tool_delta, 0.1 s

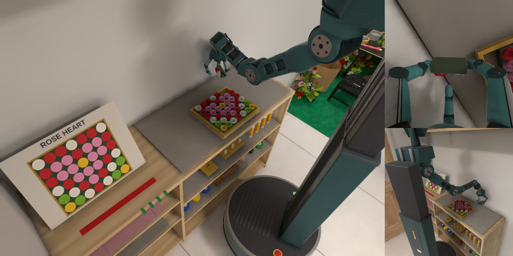R 130 878 1162, -2 100 7, -25 6 -97, 71, tips 0 -46 152, 40 23 153, -34 20 152. Base. Camera 1731, 0 76 65, 100 0 0

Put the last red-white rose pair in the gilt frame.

R510502491500495502481t500511498i485492497m508495498 B500500500
